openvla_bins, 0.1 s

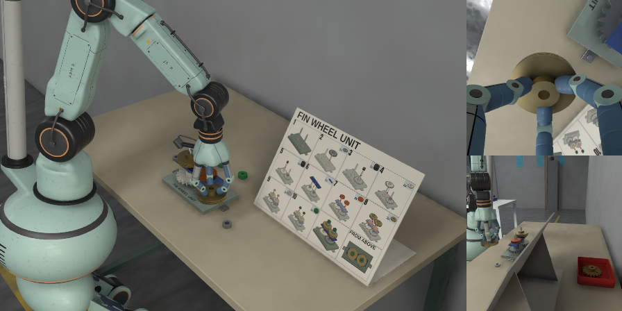R -55 83 1550, 0 85 53, 78 -33 53, 28, tips 0 -23 146, 20 10 146, -18 11 146. Base. Camera 1883, 1 -84 -54

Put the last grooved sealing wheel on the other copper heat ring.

124 112 142 128 128 128 23 128 128 128 128 128 128 128 128 128 128 128 128
